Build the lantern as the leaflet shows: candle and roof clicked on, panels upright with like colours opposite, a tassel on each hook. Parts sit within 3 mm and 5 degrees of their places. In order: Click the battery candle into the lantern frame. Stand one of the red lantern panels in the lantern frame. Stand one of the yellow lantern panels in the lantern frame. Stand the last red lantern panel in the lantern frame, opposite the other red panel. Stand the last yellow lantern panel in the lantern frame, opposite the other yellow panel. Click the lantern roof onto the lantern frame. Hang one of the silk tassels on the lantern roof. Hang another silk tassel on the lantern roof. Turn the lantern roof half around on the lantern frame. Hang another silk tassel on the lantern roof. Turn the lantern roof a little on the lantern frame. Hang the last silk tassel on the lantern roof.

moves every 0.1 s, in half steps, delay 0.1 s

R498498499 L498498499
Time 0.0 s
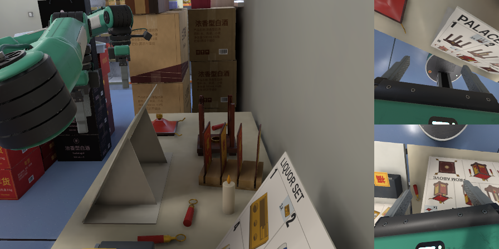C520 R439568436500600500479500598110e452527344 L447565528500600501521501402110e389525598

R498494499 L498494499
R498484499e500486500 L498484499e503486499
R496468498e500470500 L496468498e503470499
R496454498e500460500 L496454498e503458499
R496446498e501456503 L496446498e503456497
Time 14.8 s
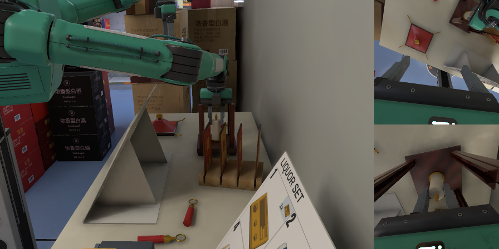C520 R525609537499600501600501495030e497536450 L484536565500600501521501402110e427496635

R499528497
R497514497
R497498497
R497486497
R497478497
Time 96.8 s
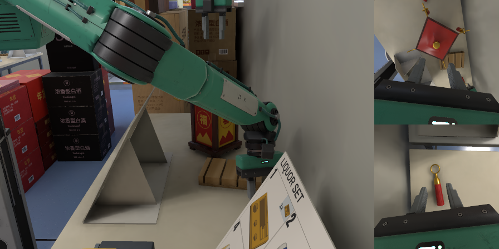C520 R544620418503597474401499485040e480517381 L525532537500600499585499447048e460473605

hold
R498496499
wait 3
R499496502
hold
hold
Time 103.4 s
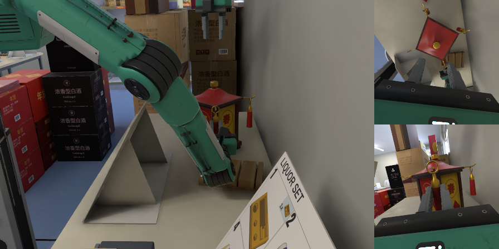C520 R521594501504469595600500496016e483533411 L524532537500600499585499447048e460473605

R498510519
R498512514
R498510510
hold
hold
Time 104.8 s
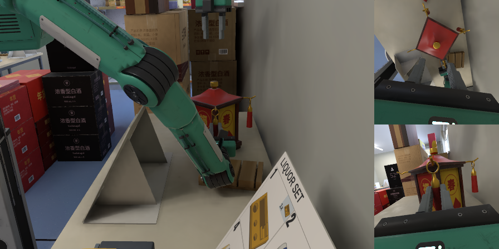C520 R522598505504469595600500496016e481537417 L524532537500600499585499447048e460473605

hold
hold
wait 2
R497506472 L483512514
R495510447497500501500 L467528529500502500500
R495490446486502503500 L456538540
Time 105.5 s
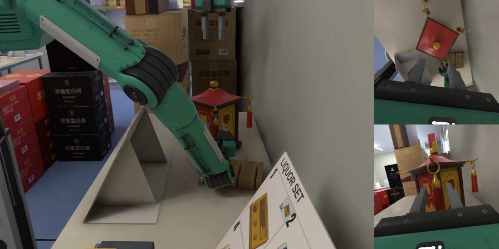C520 R522598504504469595600500496040e481537416 L523533538500600499585499447048e459474606

R498458464473506501500e528422401 L452542545500504500500
R501434477462508501500e532392387 L448548549500504500500
R500418491453508503500 L444550552500504500500
R501404503443510506503 L442554558500504500500
R500396511436510507500 L439558560500506500500
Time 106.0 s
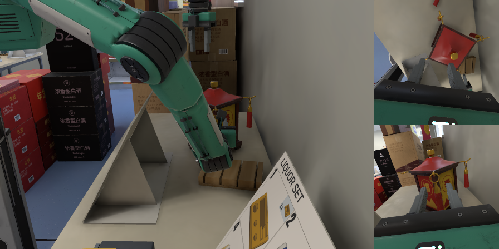C520 R522588495510495599600501490040e487515392 L511545550500600499583499444048e449480619

R499392517428512510504 L435560563500506500500e444518548
R500394526425512513500 L440554557500504500500
R499402537426512515504 L451542546502504501500
R502416555426514515500e543350597 L469530532
R503436573425516517504e545382637 L483518519
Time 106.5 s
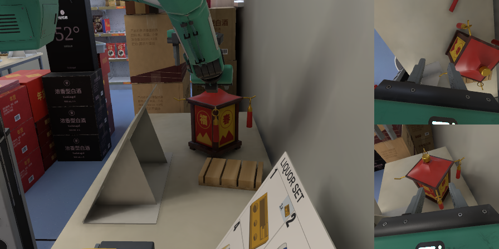C520 R522561500517556581598501480051e491476382 L496559565500600499580499441048e434485631

R500462594426514520500e543410680 L492506508
R497486606428512521500
R498508610433512523500 L497498501
R496522603440512522500
R493534580453510517500
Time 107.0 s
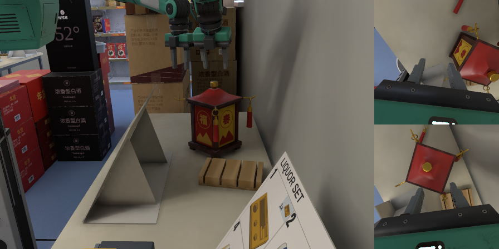C520 R524554524509596528594500467055e500456428 L494562567500600499580500440048e432485633

R493540551467506512500 L498496495
R497532523482504505500
R498516504493502501500
R499504497
hold
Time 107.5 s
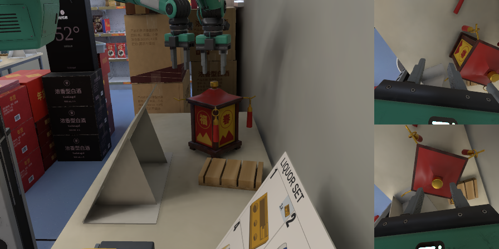C520 R523563537500600500593500462055e498466455 L494562568500600499580500440048e432485633

hold
R498502499
R499518497
R500536496498500499500
R499546493
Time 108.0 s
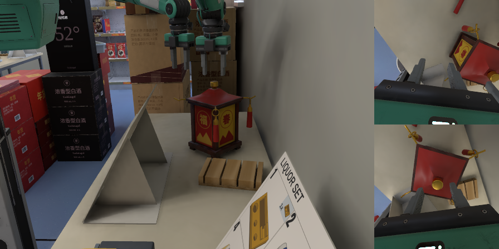C520 R523564537500600500593500462055e498467456 L494562568500600499580500440048e432485633

R500542496
R499532497
R497518497
R497508497
hold
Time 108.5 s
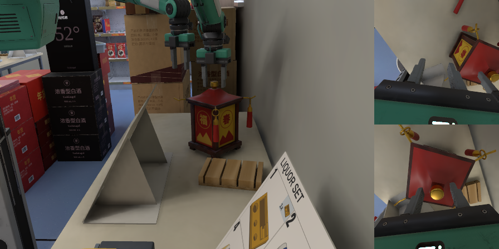C520 R523574537500600499593500462055e498474458 L494562568500600499580500440048e432485633

hold
R499496497500500500460
R499496497500500500460
R497498497500500500460
R497498497500500500470
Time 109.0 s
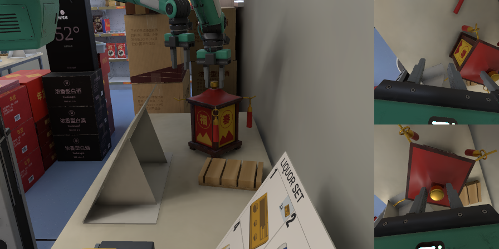C520 R523575537500600499593500462030e498474458 L494562568500600499580500440048e432485633

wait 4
R498498495
hold
hold
R496488494
R498480495
R502476496502502501500
R504480500503508499500
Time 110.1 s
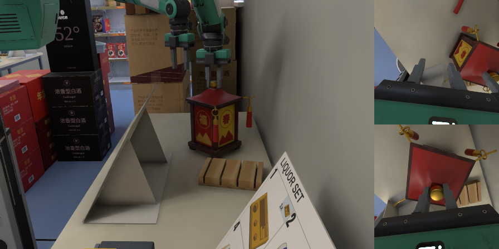C520 R523574536500600499593500462027e498473457 L494562568500600499580500440048e432486633

R506480501501514498500
R512484503498520499500
R520488504500530500500e494506519
R526492505501536498500e493508521
R529490504502538496500
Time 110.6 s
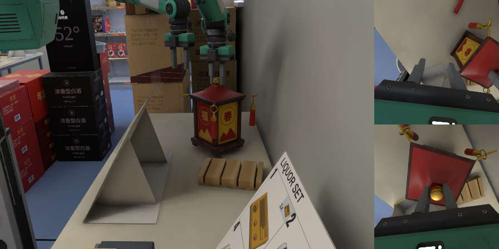C520 R526572537499600499585500448027e497473459 L494562568500600499580500440048e432485633

R527490503501536498500
R521492503500532500500
R514490502501524498500
R509490500501516498500
R504490500500510500500
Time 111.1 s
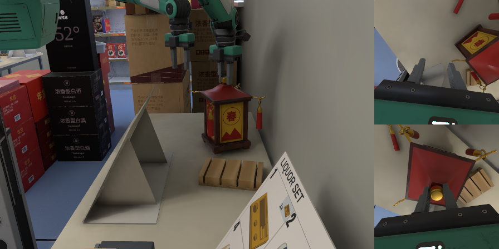C520 R533572539500600499565499424027e496475463 L494562568500600499580500440048e432485633

R501498498500506500500
R499504497
R498504495
R496502494
R497500497
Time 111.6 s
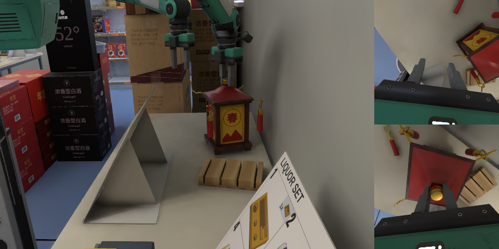C520 R534574539500600500562500421027e496477463 L494562568500600499580500440048e432485633

R496498498
hold
hold
hold
L512474503498520499500
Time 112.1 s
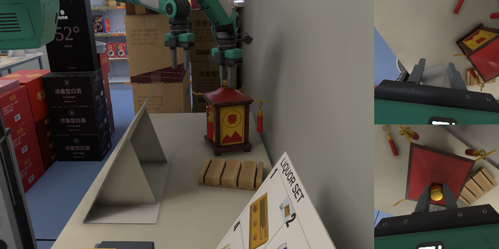C520 R534575539500600499562499421027e495477464 L494562568500600499580500440048e432485633

L527452514497542501500
L548450525497560501500
L563464532498570504500
L569476537498576504500
L569488537498576504500
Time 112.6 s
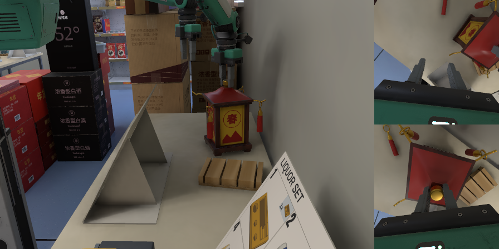C520 R534575539501600499562499421027e495477464 L504553573497600498551499414048e434482631

L565502535500576504500e544500465
L558512532500576504500e548502460
L553526528501576503500
L545540526503576503497
L536550522505576502500
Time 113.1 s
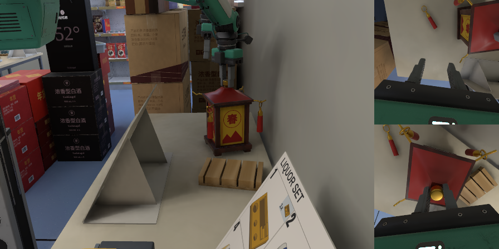C520 R534575539501600499562499421027e496477464 L521555583491600500483499401048e444483623

L528558516504576502500
L523562512504576502500e529528464
L519564511505576502500e529526463
L516564509506576501500e523526468
L512566507506576501500
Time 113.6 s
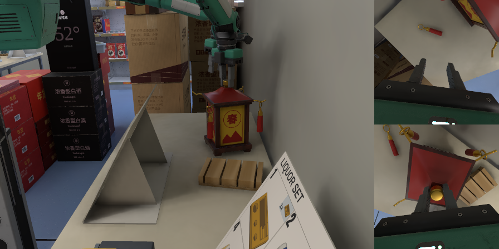C520 R534575539501600499562499421027e496477464 L530571588491599510424499435045e452489615

L513568506506576501500
L511568505507576499497
L510570502505576498500
L507572503505576498500e504534480
L506574501506576496500e504536480
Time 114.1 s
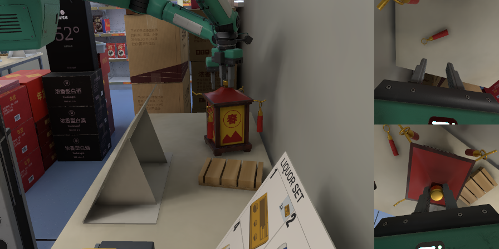C520 R534575539501600499562499421027e496477464 L534590590500598518400500500042e454498610

L507576499507576494500e503540479
L506582496506574496500
L505582498506572496500
L503570497504560495500
L502554496502544495500
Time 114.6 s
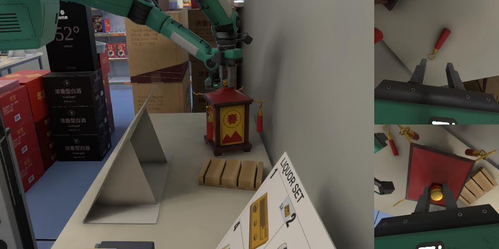C520 R534575539501600499562499421027e496477464 L536612591515597518423500563042e453508605

L502532496502526496500
L499516497501514498500
hold
hold
hold
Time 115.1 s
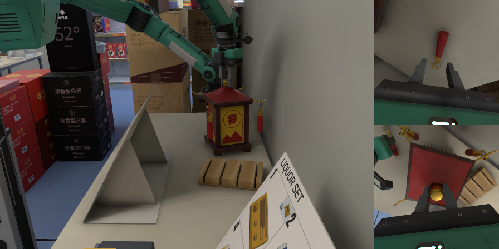C520 R534575539501600499562499421027e496477464 L537621591521597515440500580042e452514603

hold
hold
L496496494
hold
hold
hold
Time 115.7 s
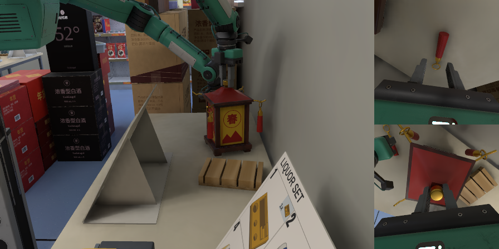C520 R534575539501600499562499421027e496477464 L537621590521597515440500580042e452514603

L496512500
L494532504
L495542502
L497538501
L496528498
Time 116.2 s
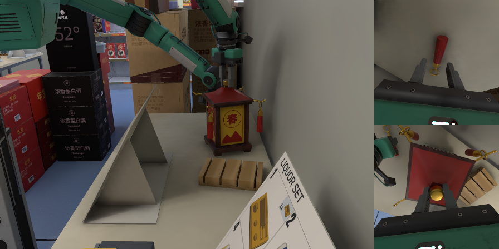C520 R534575539501600499562499421027e496477464 L537628591520597515440500580042e452518600

L495516496
L496506498
hold
hold
L495496496502500501460
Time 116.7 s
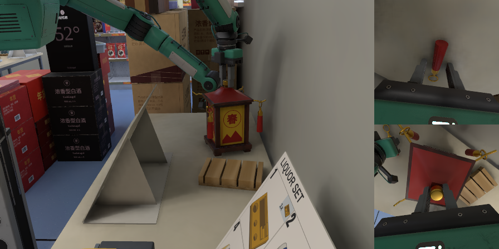C520 R534575539501600499562499421027e496477464 L537632592521597515440500580042e452522597

L495496496502500501460
L497494497501500498465
hold
hold
hold
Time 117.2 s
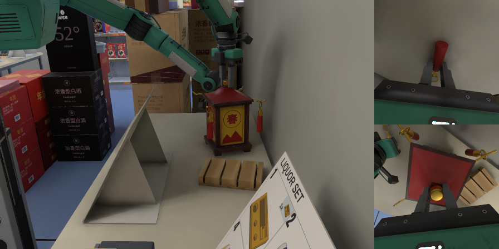C520 R534575539501600499562499421027e496477464 L537632592521596516440500580016e452522597

L497470497e508480508
L499438497504504495500
L504408502515520480500
R495496496 L503398499525534463500
L491404492524540454500e471434572
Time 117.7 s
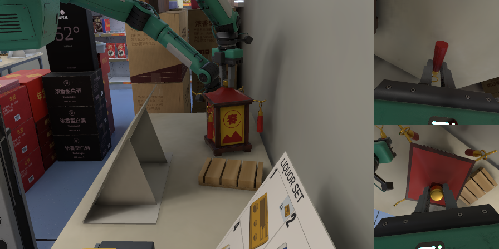C520 R535575539500600499562499421027e496477464 L538618592532592520447500585016e452512605

L477420483521540452500
L465440476517540451500
L454458471513540449500
L446470468511538450500
L445476467507538449500
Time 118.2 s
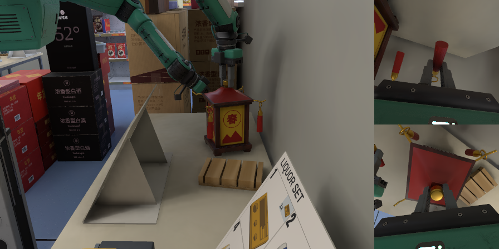C520 R534575539501600500562499421027e496477464 L530601587574565514481500598016e437505624

L445480465503538449500
L443484466500536450500e420556518
L440488467497534451500e435548509
L440490467495534452500e451540503
L432490461492538448500e465538496
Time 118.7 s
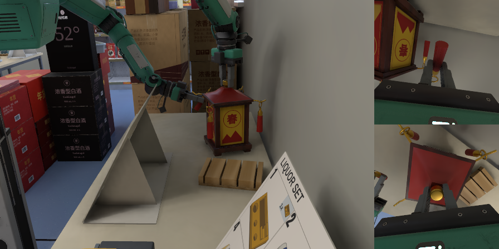C520 R534575539501600500562499421027e496477464 L515597578596526487514500599016e415518632

L423486456486542446500e484536486
L424486445484542447500e502540475
L435488434480540452500e521546461
L461492439483530464500
L491494461488518477500
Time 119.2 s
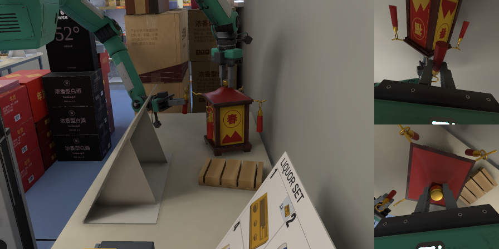C520 R534575539501600500562499421027e496478464 L498593565586479453548500588016e412528628

L506496481496508489500
hold
L499498497500500500500
hold
hold
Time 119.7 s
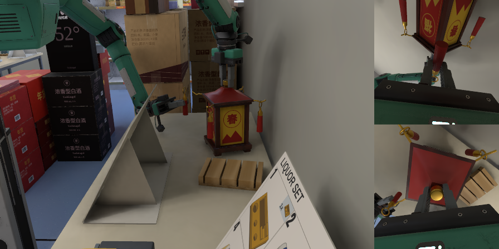C520 R534575539501600500562499421027e496478464 L499593561581472449553500585016e415532624

L498482499
L495460502
L481458514501500498500
L463478525
L475508517
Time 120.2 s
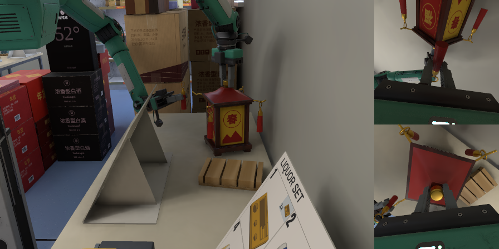C520 R534575539501600500562499421027e496478464 L496587563581472449553499585016e413528628

L510538491499500497500
L535538474
R500498496 L534520473
L521502483
hold
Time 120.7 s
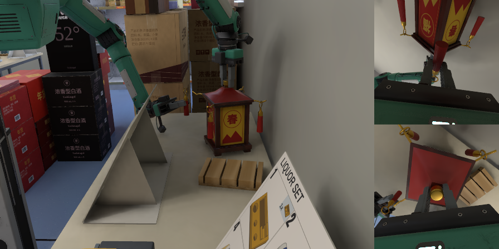C520 R535575539500600500562500421027e496478464 L500593561581470449553499585016e415533623

hold
hold
hold
hold
L499498497
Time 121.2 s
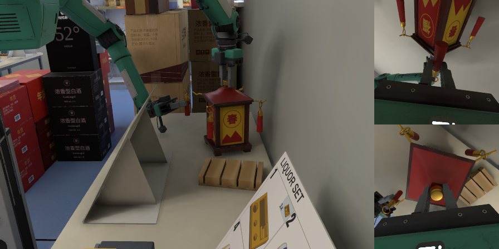C520 R535575539501600500562499421027e496478464 L501593561581470449553499585016e416533622

L499498497
L499498497
L499498497
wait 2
L506494492501496498500
L515490485501492498500
L520494480501492498500
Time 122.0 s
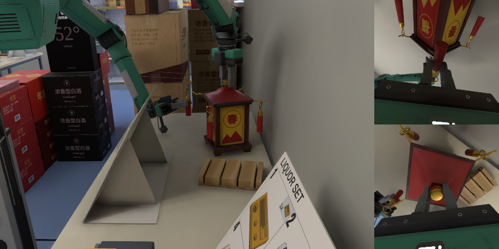C520 R535575539501600500562499421027e496478464 L502593560582470451551499586016e416534622

L521502483
L521508483500498500500
L520508485
L515510485
L515512487
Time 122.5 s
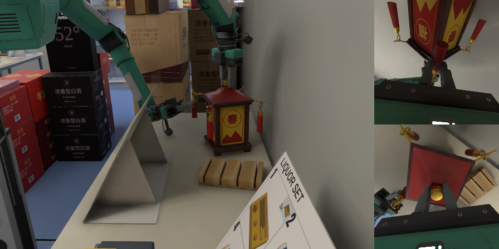C520 R535575539500600500562499421027e496478464 L508595557583470453549498587016e419537617

L509512489
L506508492
L502504496
hold
hold
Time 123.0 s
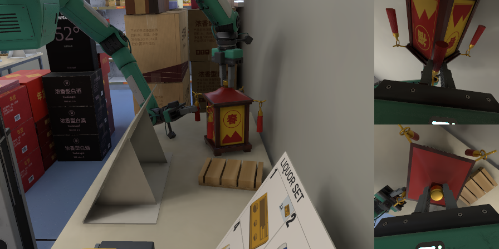C520 R535575539501600500562499421027e496478464 L510597555583470453549498587016e421539614

R495502496499500502521 L497498497500500500524
hold
R495502496500500500500
hold
hold
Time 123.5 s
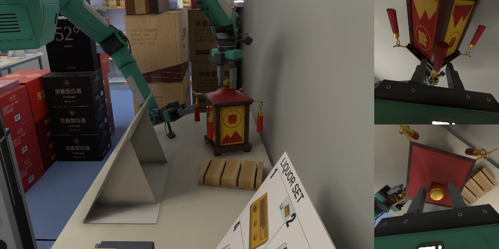C520 R534575539500600499562499421048e495478464 L510597555583470453549498587040e421539614

hold
R498470499 L481504509e498498504
R496438498 L461508520e488494512
R497412497 L449492528
R495406496 L446472529
R497404497 L452456525
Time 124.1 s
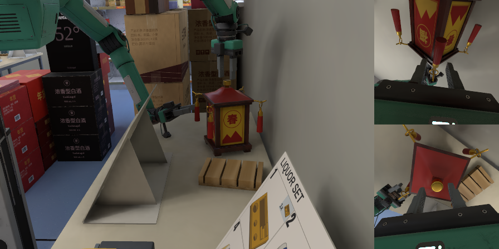C520 R534565539500600499562499421048e496471462 L504598559583470453549499587040e418538617

R498410499 L461450520
R499432497 L475460513
R497460497 L484476506
R497482497 L494488499
hold
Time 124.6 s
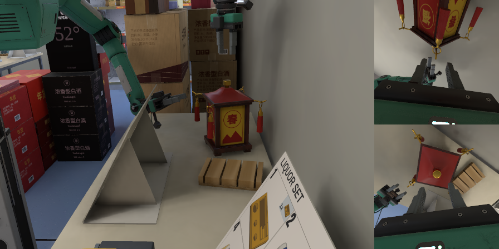C520 R534545539501600499562499421048e496459459 L495588564583470453549499587040e411530627

R499498497
hold
R497498497
hold
hold
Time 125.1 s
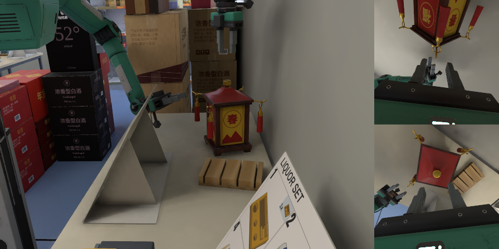C520 R534545539500600499562499421048e496459459 L495588564583470453549499587040e411530627

hold
hold
hold
hold
hold
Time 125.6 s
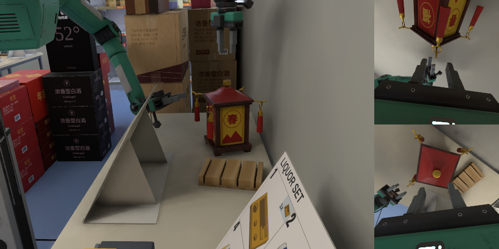C520 R534545539500600499562499421048e496459459 L495588564583470453549499587040e411530627

done
